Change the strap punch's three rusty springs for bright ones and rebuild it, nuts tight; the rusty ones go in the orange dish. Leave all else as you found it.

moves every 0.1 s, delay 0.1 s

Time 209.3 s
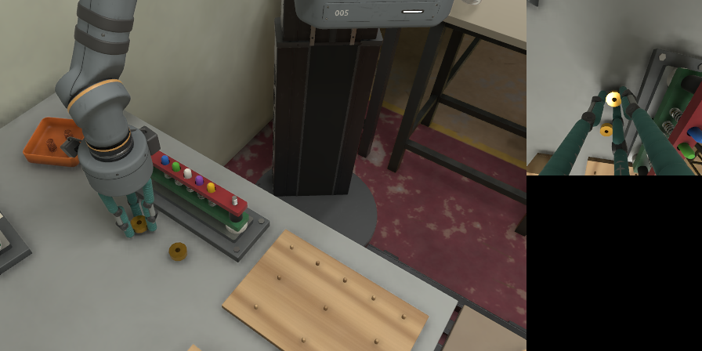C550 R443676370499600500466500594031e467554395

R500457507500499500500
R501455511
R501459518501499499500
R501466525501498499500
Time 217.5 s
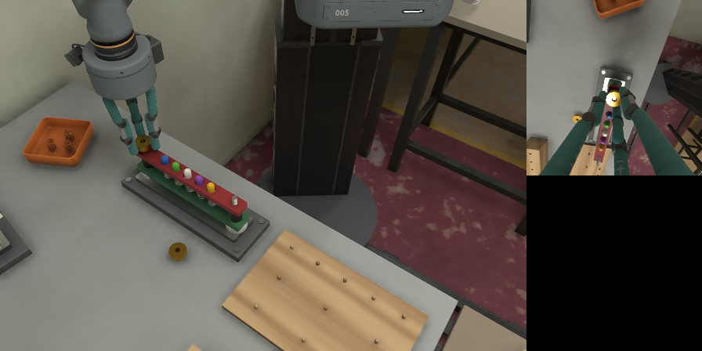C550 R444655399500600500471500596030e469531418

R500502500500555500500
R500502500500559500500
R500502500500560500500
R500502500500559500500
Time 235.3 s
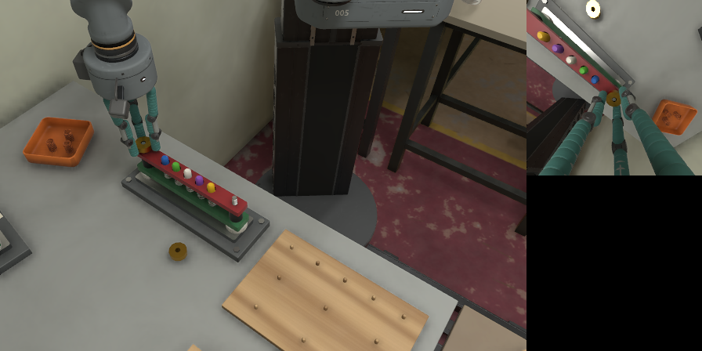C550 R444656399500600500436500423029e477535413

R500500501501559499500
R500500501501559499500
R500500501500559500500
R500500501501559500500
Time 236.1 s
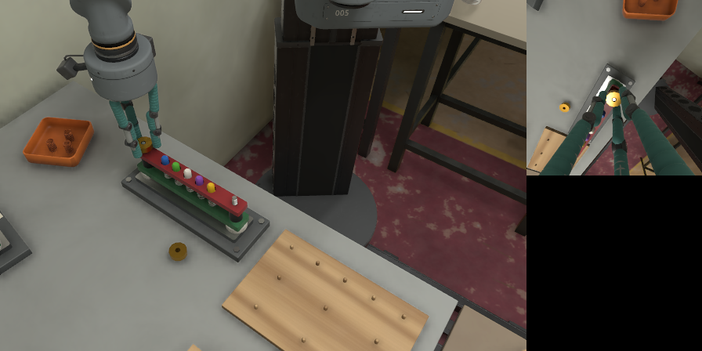C550 R444656399500600500445500584029e481538413

R500500501500522499500
hold
hold
R500500501500499499510
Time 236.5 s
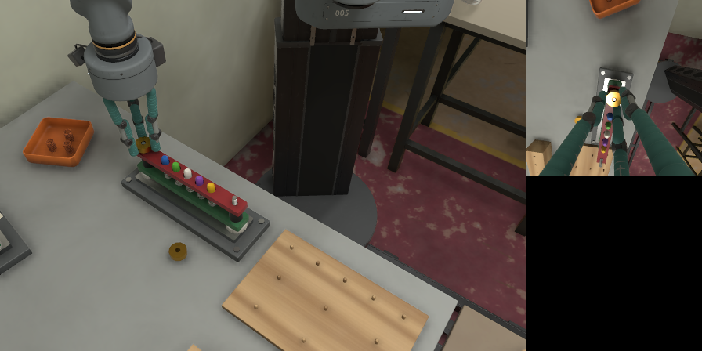C550 R444656399500600500470500595029e482539413

hold
hold
hold
R500500499500497500500
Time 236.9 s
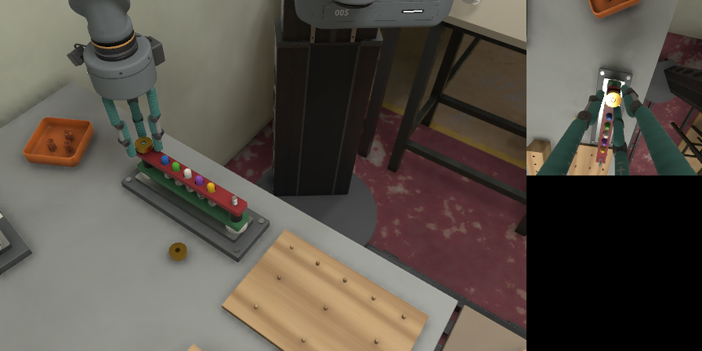C550 R444656399500600500470500595040e482539413

R500500499500486500500
R500500500500472500500
R500500500500457500500
R500500500500446500500
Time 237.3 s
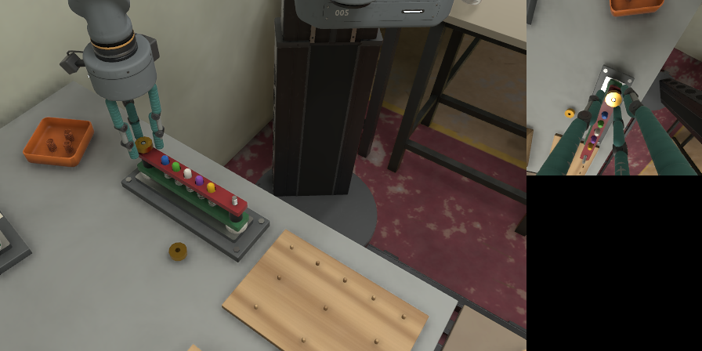C550 R444656399500600500442500582040e481539413

R500500500500442500500
R500500500499441500500
R500500500499441500500e492495501
R500500501499441500500
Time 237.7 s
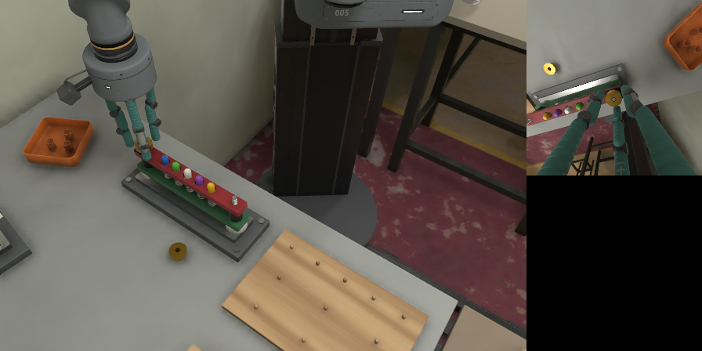C550 R444656399500600500400500508040e480537413

R500500500499441500500
R500500500500441500500
R500500500500441500500
R500500500499442500500
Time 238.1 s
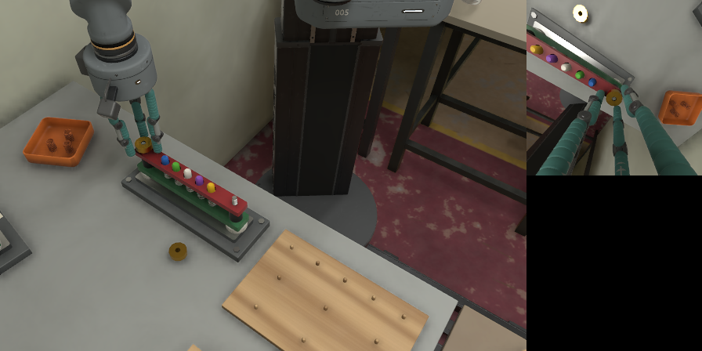C550 R444656399500600501431500427040e477535413

R500500500499441500500
R500500500500441500500
R500500500500441500500
R500500500499441500500
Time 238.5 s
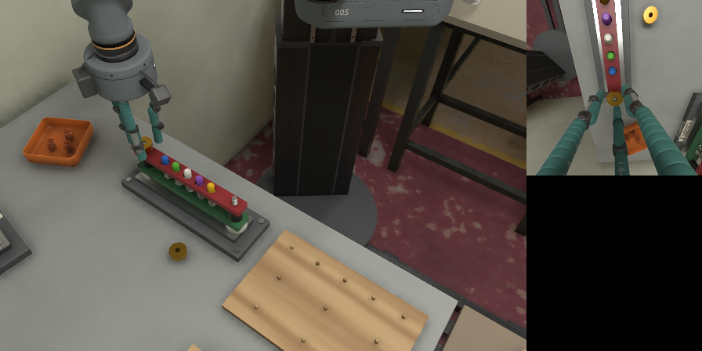C550 R444656399500600500514500401040e475534413

R500500501499441500500
R500500501500441500500
R500500500500441500500
R500500499500441499500
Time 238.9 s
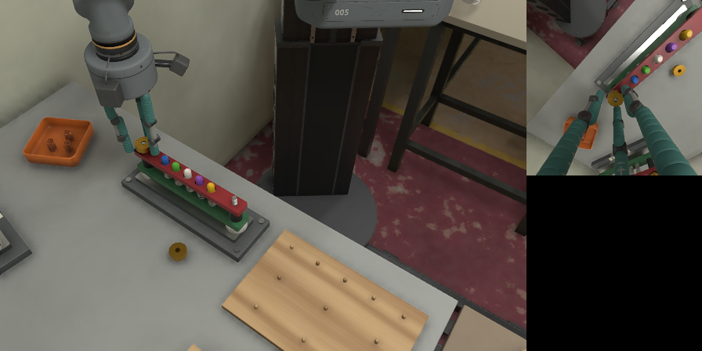C550 R444656399499600500586500449040e473533414

R500500500500442499500
R500500501500441500500
R500500500500441500500
R500500500499441500500
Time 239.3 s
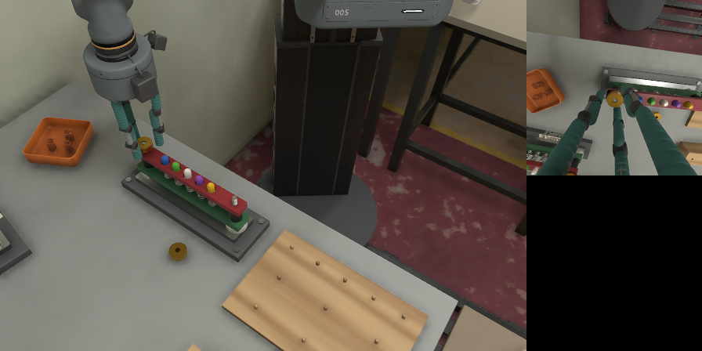C550 R444656399500600500594500535040e471532415

R500500500499441500500
R500500500500441500500
R500500500500441500500
R500500500500443500500
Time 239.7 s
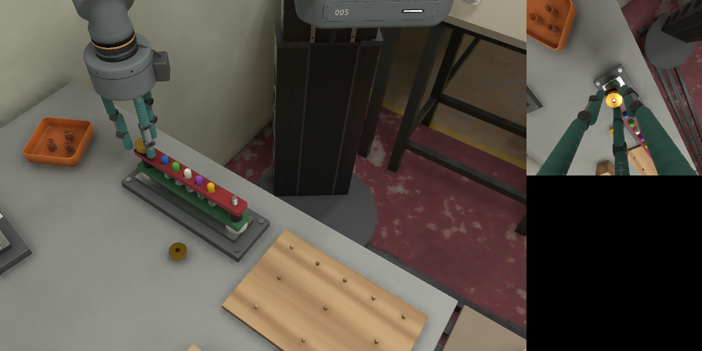C550 R444656399500600500531500595040e470532416

R500500500500452500500
R500500500500464500481
R500500500500478500500
R500500500499490499500
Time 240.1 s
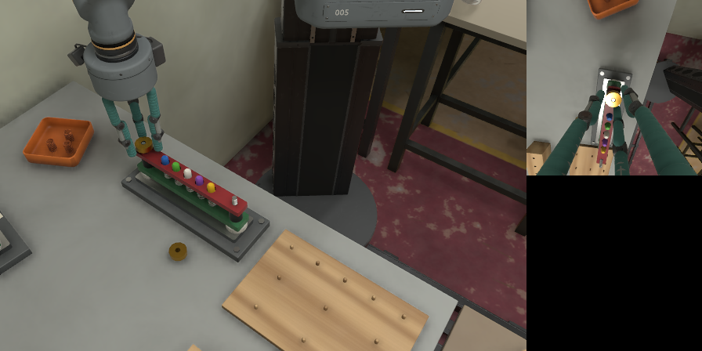C550 R444656399500600500467500594036e469532417

hold
R500500501500500500500
hold
hold
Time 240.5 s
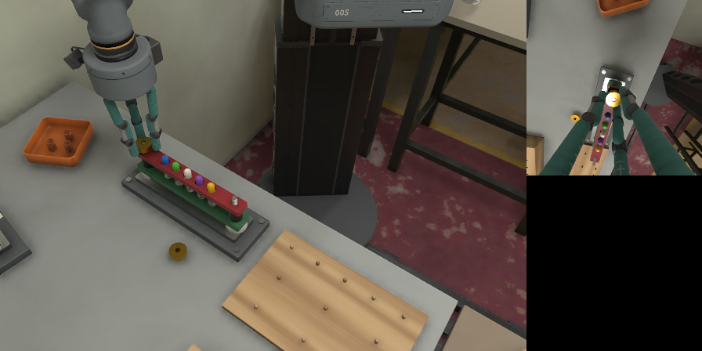C550 R444656399500600500462501592031e468532418

R500500501500515500500
R500500501501532500500
R500500501501546500500
R500500501500555500500
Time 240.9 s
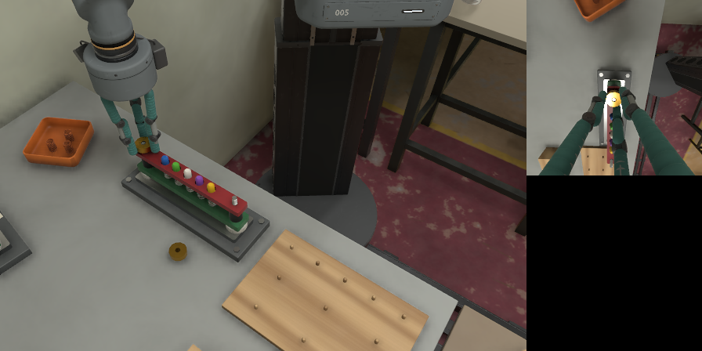C550 R444656399500600500493500600030e469532417

R500500501500558500500
R500500501500559500500
R499500501501559500500
R499500501501560499500
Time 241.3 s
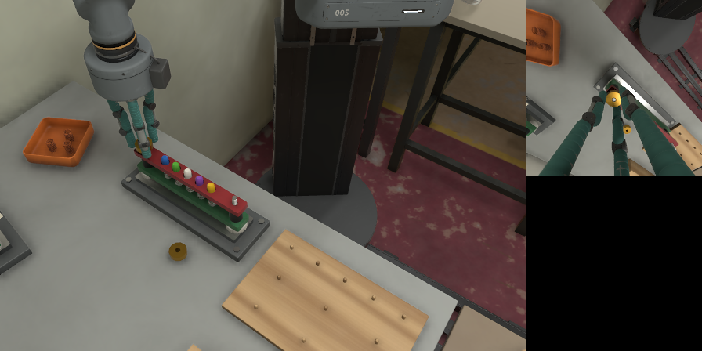C550 R444656399500600500572500569030e470532416

R499500502500560500500
R499500502500559500500
R499500502500559500500
R499500502501559500500
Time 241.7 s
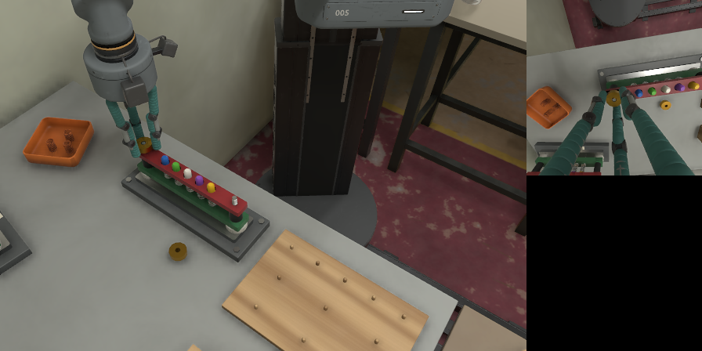C550 R444656399500600500599500487030e472532415

R499500502501559500500
R500500502501559500500
R500500502501559500500
R500500502501559500500
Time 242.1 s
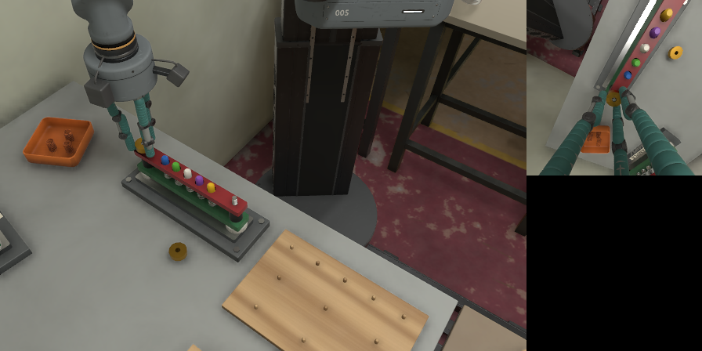C550 R444656399500600500551500414029e474533414

R500500502501559499500
R500500502501559499500
R500500502501559499500
R500500502501559499500
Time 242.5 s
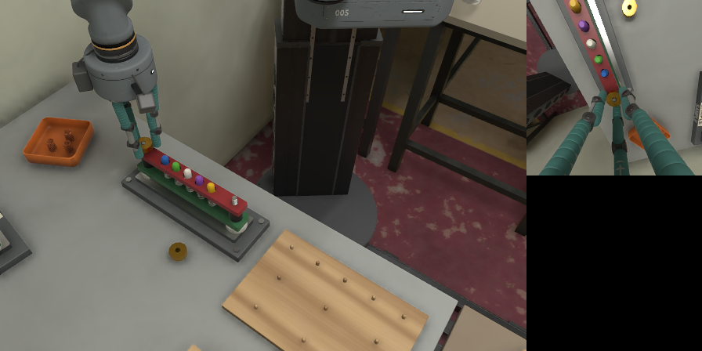C550 R444656399500600500465500406029e476534413

R500500502501559499500
R500500501500559499500
R500500501500559500500
R500500501500558499500
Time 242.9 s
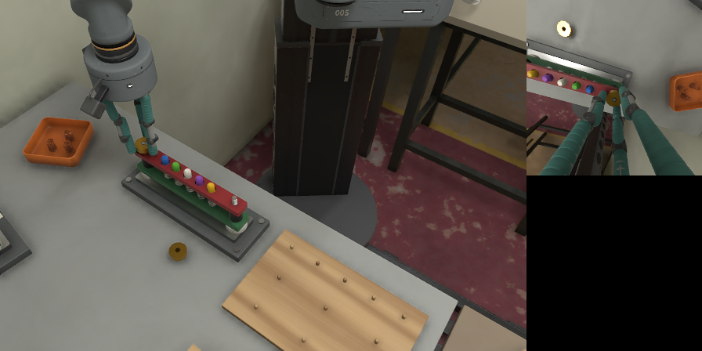C550 R444657399500600500405500469029e478536413

R500500501500559499500
R500500501501560499500
R500500501501559499500
R500500501501557499500
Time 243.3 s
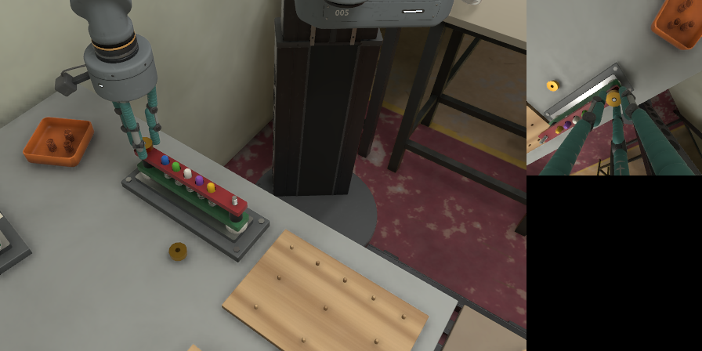C550 R444657399500600500411500545029e480537413

R500500501500549499500
R500500501500538499500
R500500501500522499500
hold
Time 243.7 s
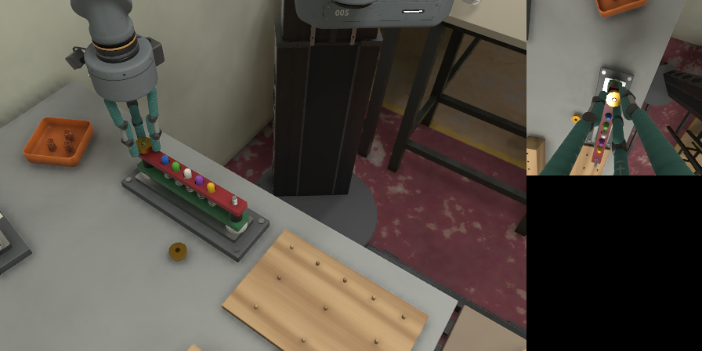C550 R444657399499600500467500595029e482539413

hold
hold
R500500501500499499510
hold
hold
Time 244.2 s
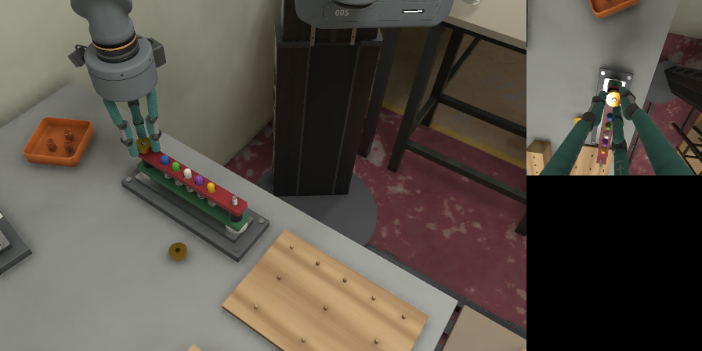C550 R444657399499600500470500595030e482539413

hold
hold
hold
R500500500500492500500
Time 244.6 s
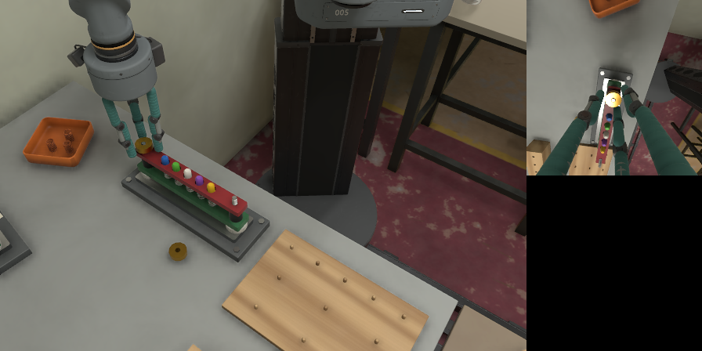C550 R444657399500600500470500595040e481539413

R500500500500479500500
R500500500500464500500
R499500500500451500500
R499500500500444500500
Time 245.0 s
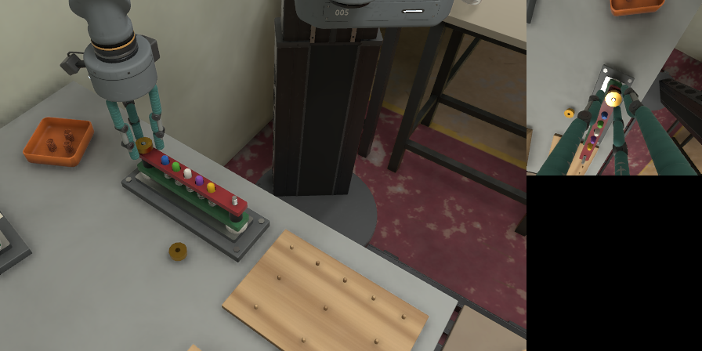C550 R444657399500600500442500582040e481539413

R500500500499441500500
R500500500499441500500
R500500500499441500500
R500500500499441500500
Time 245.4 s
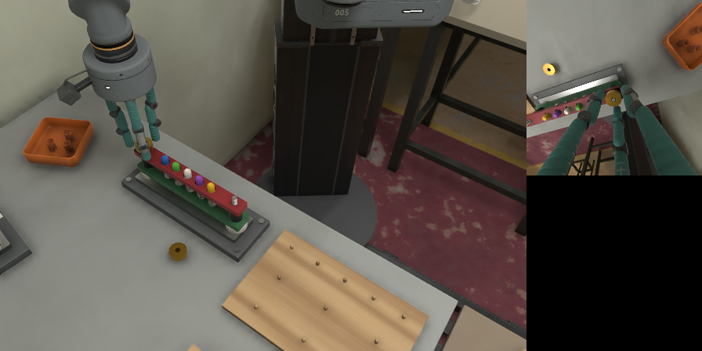C550 R444657399500600500400500509040e479537413

R500500500500440500500
R500500500500440500500
R500500500499441500500
R500500500499441500500
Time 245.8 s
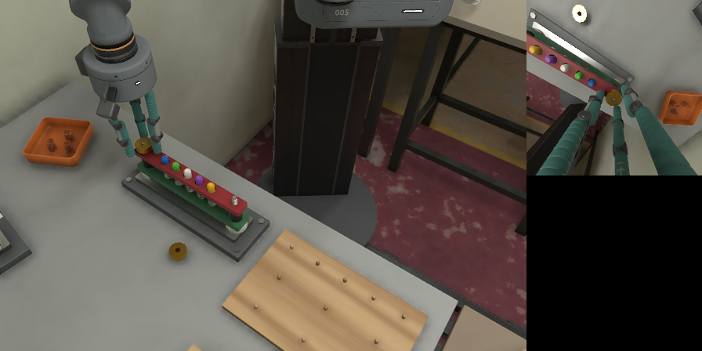C550 R444657399500600501431501427040e477536413

R500500501500441500500
R500500500500441500500
R500500500499441500500
R500500500499441500500
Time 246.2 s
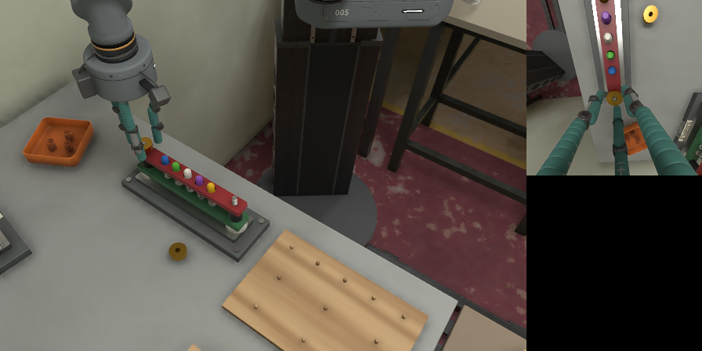C550 R444657399500600500514500401040e475535413

R500500501500442500500
R500500500500441500500
R500500500500441499500
R500500500500441499500
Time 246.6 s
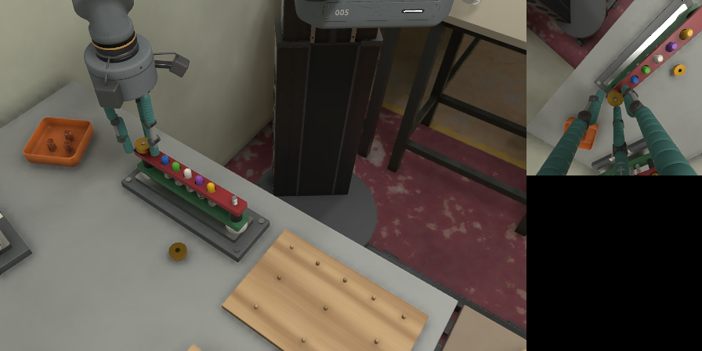C550 R444657399500600500586500449040e473533414

R500500500500441500500
R500500500499441500500
R501500500499441500500
R500500500500441500500
